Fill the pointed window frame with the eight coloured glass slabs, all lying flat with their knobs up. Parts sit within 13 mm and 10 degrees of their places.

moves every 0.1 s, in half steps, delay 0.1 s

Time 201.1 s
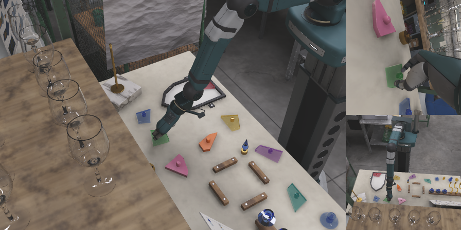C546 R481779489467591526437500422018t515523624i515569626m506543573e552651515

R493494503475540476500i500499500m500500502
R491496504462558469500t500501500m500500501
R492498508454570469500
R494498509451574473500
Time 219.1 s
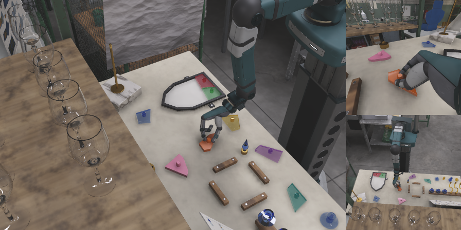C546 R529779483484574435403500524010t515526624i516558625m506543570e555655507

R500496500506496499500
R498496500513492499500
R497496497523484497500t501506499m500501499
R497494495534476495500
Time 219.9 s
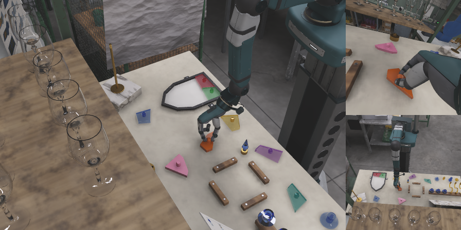C546 R529778482503595469401500489008t515528624i516557625m506544567e557641506

R500494492544442512500t500509498i501492497
R502496492542440513500t500510497i501490496m500501497
R504498493539440517500t500508498i501492498
R504500493536440522500t500505499i501496499m500500499
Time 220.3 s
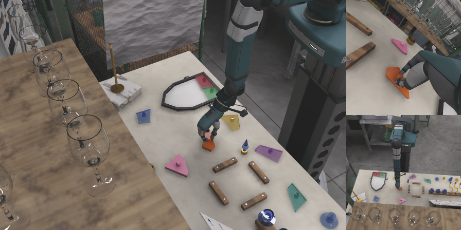C546 R529778482500600500414500449008t515528624i516556625m506545563e559638504

R506500493531442525500t500504499i501497499m500499501
R507500495529446527500m500499503
R509500496525452526500
R507502497519462525500
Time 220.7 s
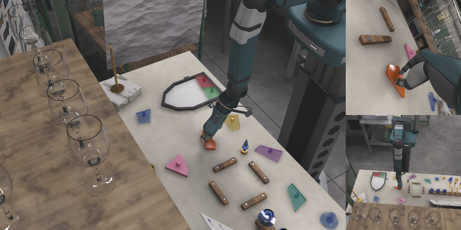C546 R529778482478596517440500420008t515528624i517557625m506544565e561638501

R504502499513474517500
R502500500506486512500
R500498500503494507500
R502500500
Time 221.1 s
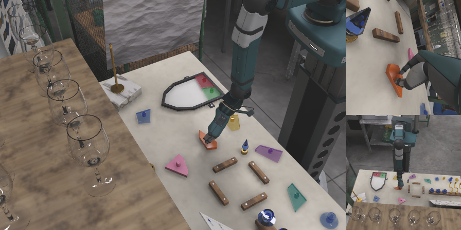C546 R529778482466592519451500413008t515528624i517557625m506544566e561640500

hold
R500500500500500500500
R500498500
hold
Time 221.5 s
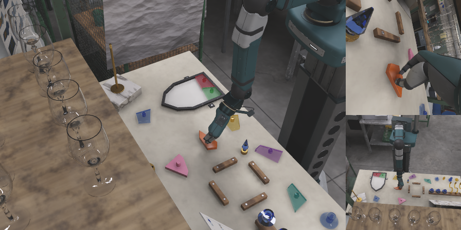C546 R529778482466592519451500413008t515528624i517557625m506544566e561640500

hold
hold
R500502500
R500504500t500503499i500497499m500500501
Rt500501500i500499500
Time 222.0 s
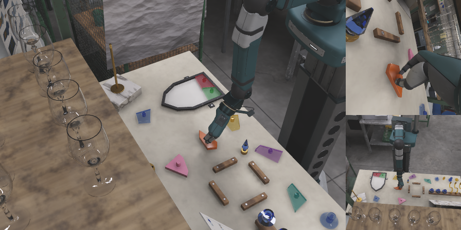C546 R530778481466592519451500413008t515528624i517557625m506544566e561640500

Rt500499500i500501500m500500499
Rt500497500i500503500m500500499
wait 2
Rt500506500i500497500m500499509
Rt500506500
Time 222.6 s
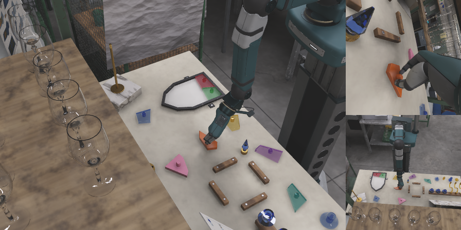C546 R530778481466592519451500413012t515525624i516560625m507544566e561640500

Rt500506500
Rt500502500i499500500
Rt500506499i500496499m500500499
Rt501509497i501492497m500500497
Rt501508498
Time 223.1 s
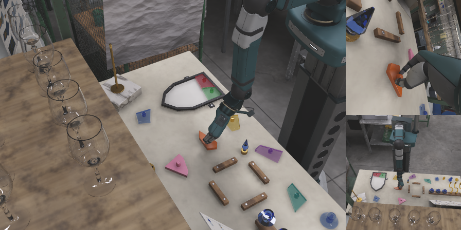C546 R530779481466592519451500413006t515529624i516557625m507543572e561640500

Rt501504499i501496499m500500497
Rm500500497
Rt500504499m500500497
Rm500500497
Rt500503499i500497499
Rt500501500i500499500m500500501
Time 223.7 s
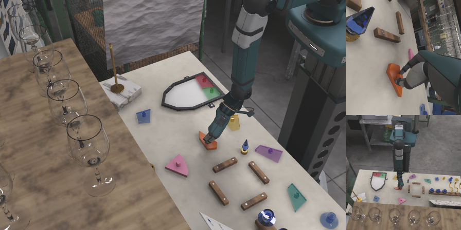C546 R530778481466592519451500413008t515528624i516558626m507543569e561640500

Rt500499500i500501500
Rt500497500i500503500
Rt500497500i500504500
hold
Rt500501500
Rt500502500
Rt500507500i500495500m500500505
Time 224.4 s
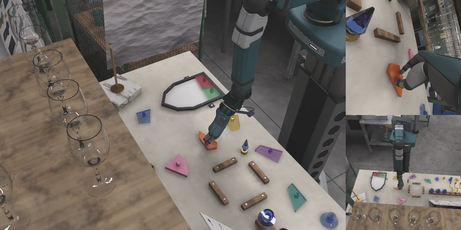C546 R530778482466592519451500413011t515527624i516561626m507544570e561640500

hold
Rt500503500i500494500
Rt500503499i500498499
Rt501507498i501494498m500500499
Rt501511497i502491496m500500497
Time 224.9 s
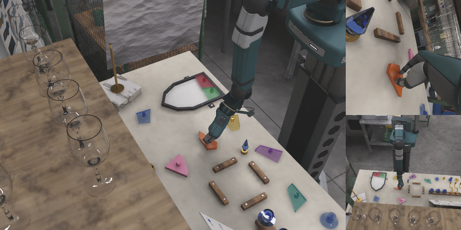C546 R530778482466592519451500413006t515530624i516558626m507544573e561640500

Rt501513497i502489496
Rt501512497m500500497
Rm500500497
Rt501508498i501493498m500500497
Rt500505499i500495499m500500497
Rt500504499i500496499
Rt500501500i500498500m500500501
Rt500499500i500501500
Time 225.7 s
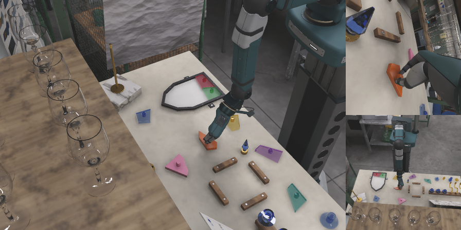C546 R530778481466592519451500413007t515529625i516559626m507544569e561640500

Rt500497500i500503500
Rt500497499i500503499
Rt500497500
Rt501500500i500502500
Rt501502500i500504500m500500502
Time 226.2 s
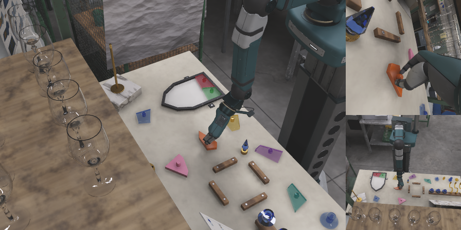C546 R530779481466592519451500413011t515527624i516562625m507544570e561640500

Rt500507500i500496500m499500505
Ri500496500
Rt500503500
Rt500502499i500499499
Rt501506498i501495498m500500499
Rt501507498m500500497
Rt500505499i500496499
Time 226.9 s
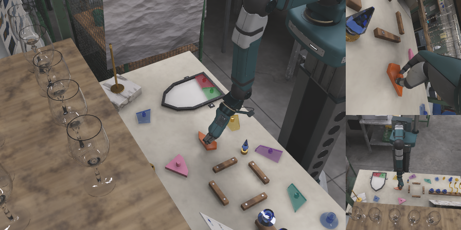C546 R530779482466592519451500413006t515531624i516560625m506544573e561640500

R500500500m500500497
Rm500500497
Rm500500497
hold
Rt500504499i500497499m500500498
Rt500501500i500499500m500500501
Rt500499500i500501500
Rt500497500i500503500
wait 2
Rt500506500i500496500m500499504
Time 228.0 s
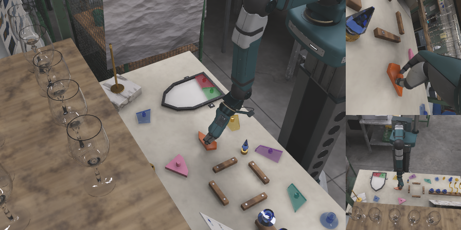C546 R529779481466592519451500413010t515528624i516562625m506544570e561640500

Ri500496500
Ri500496500
Rt500503499i500498499
Rt501506498i501494498m500500499
Rt501510497i501491497m500500497
Rt501511497i501490497
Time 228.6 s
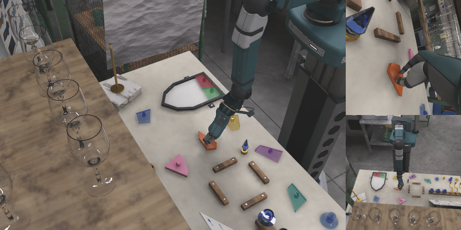C546 R530779482466592519451500413005t515532624i516559625m506544571e561640500

Rt501511497m500500497
Rt501508498i501493498m500500497
Rt501505499i501496499m500500497
Rm500500497
Rm500500497
hold
Rt500504499i500497499m500500499
Rt500501500i500499500m500500501
Rt500499500i500501500
Rt500497500i500503500
Rt500495500i500505500
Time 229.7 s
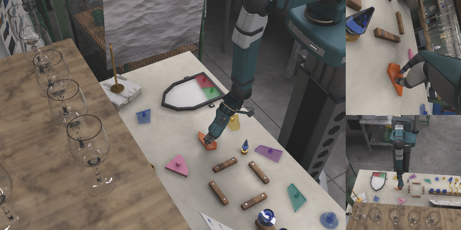C546 R530778481466592519451500413008t515530625i516561625m506544568e561640500

Rt500493500i499509500m500500502
Rt500496500i499510500m500499504
Ri499508500
Ri499503500m500499503
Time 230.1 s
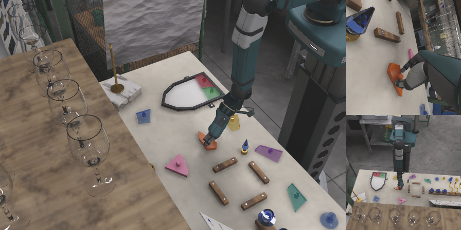C546 R530779481466592519451500413018t515524625i515571625m506543571e561640500

Ri500499500m500500502
Ri500497500m500500502
Rm500501502
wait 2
R498500502497506495500
R496500501494514488500
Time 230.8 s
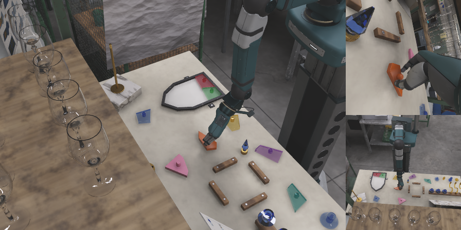C546 R530779481466592519451500413017t515524625i515569625m506543574e561640500

R493498503486528480500
R491498504481540473500
R490498506476548472500
R492498507475548476500
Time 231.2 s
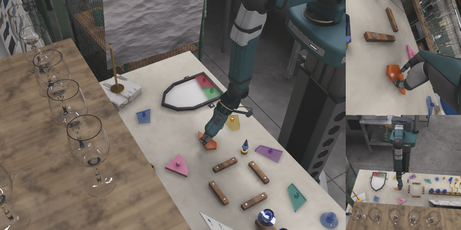C546 R529778482485598514433500426017t515524625i515569625m506543574e560638503

R495500505481536484500
R495500503488522489500t500506500i500495500
R498500502495512495500
R498500502498504500500t500506500i500495500
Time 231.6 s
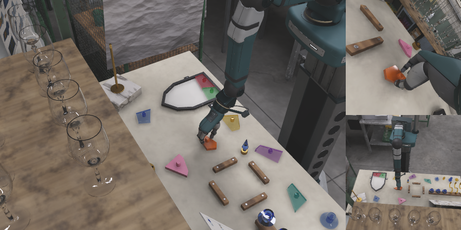C546 R528779482498600504417500444014t515527625i515567626m506543574e559638504

Rt500505500i500494500
Rt501504499i501495499
R500500500t501508498i501493498m500500497
Rt501508497i501493497
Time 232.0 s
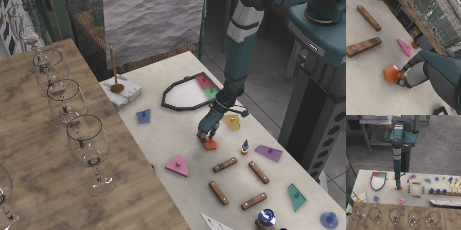C546 R528778482498600504417500444007t515531625i516561625m506543574e559638504

Rt501510497i501491497m500500497
Rm500500497
R500498500m500500497
R500496500t500510497m500500497
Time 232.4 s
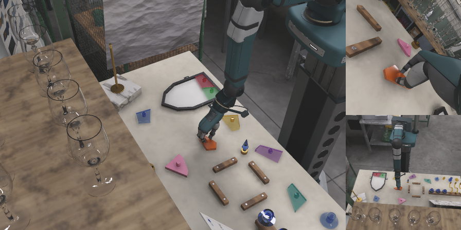C546 R528779482498600504417500444005t515532624i516561625m507544570e559638504

R500496500498504498500m500500497
R500496500497506497500m500500497
R500498502495508497500m500500497
R500498502495508497500
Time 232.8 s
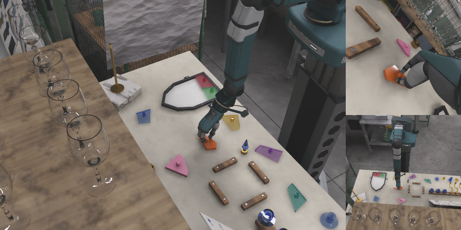C546 R528778482499600502416500446005t515533624i516561625m507544566e559637504

Rm500500497
R500498500498502500500
hold
Rt501509498m500501499
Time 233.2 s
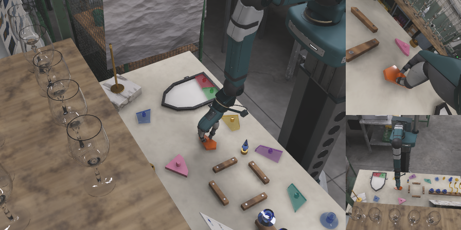C546 R528778482500600500414500450005t515533624i516561625m507544563e559637505

hold
hold
R500500502498504500500
R500500502495510497500
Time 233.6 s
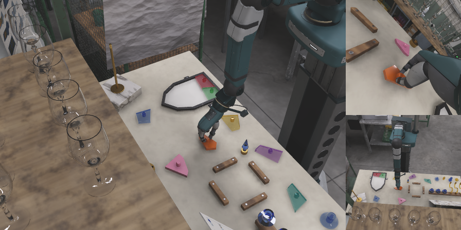C546 R528778482500600500414500450005t515533624i516561625m507545563e559638505

R499500504487520493500
R499498504481530492500
R499500506477534491500
R499500506477532493500
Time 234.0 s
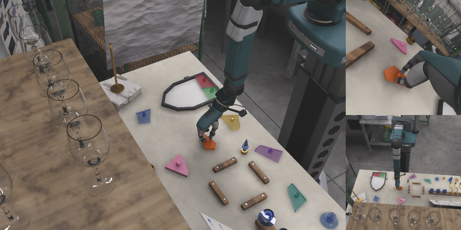C546 R528778482504599489407500464005t515533624i516561625m507545563e558638506

R499500504483524494500
R502500502488516497500
R500496502494508499500
R500490502
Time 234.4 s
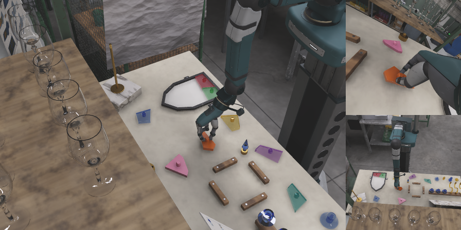C546 R528778483505597477402500479005t515533624i516561625m507545563e557639506

R500478500
R499468504
R487450522502502500500
R474440545506506501500
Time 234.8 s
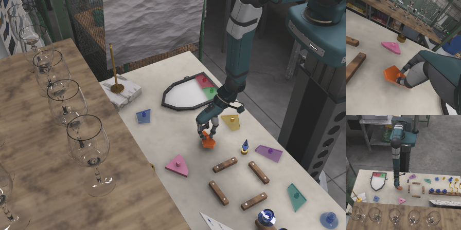C546 R528773483505597478402500480005t515533624i516561625m507545563e558633508

R457444574508510502500
R446460596512512501500
R437476609514512501500
R436486613514512501500
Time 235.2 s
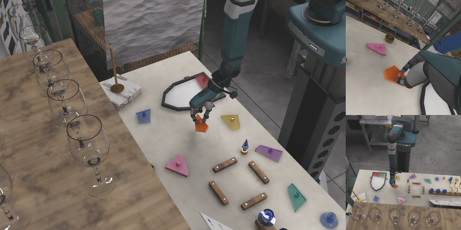C546 R519763499502599484401500487005t515533624i516561625m507545563e556624522

R436494611514510501500
R436500611514508501500t502510497
R438510611514506501500
R439516609514506501500
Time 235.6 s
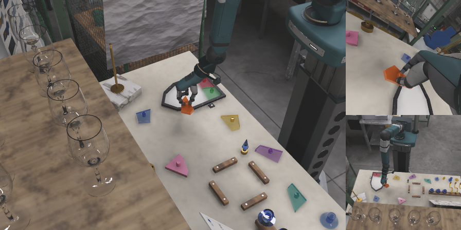C546 R506762522501600493400501494005t515533624i516561625m507545563e552624536

R445524598512506503500
R455530584508508502500
R468528560504506501500
R482520537502506500500
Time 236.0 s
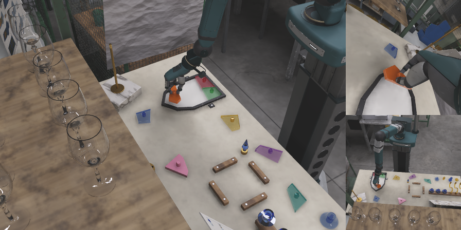C546 R495768541500600500400500499005t516533624i516561625m507545563e549631546

R494512519
hold
R500500502
hold
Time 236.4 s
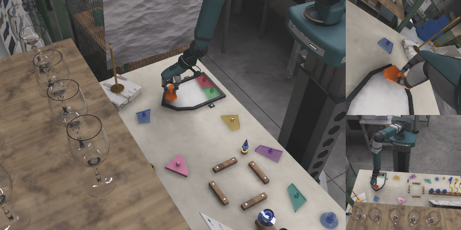C546 R494770544500600500400500501005t516533624i516561625m507545563e549633547

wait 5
R500502500
R500506500502498500500
R502508502
R502510500502498500500
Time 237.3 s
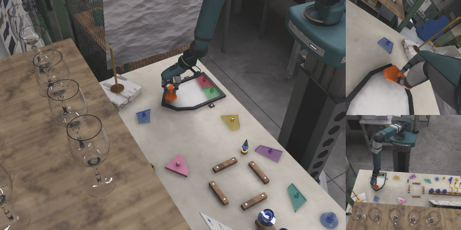C546 R493771544500600501400500500005t516533624i516561625m507545563e548634547

R500512500
R500516500
R500516500
R500516500
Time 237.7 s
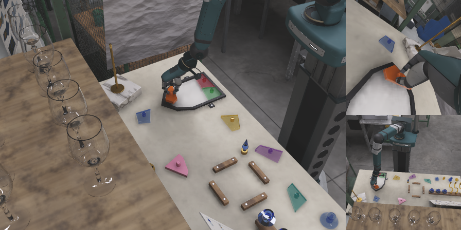C546 R494774544500600501400500499005t516533624i516561625m507545563e548637547

R500512498
R500508498
R500506498
R500504500
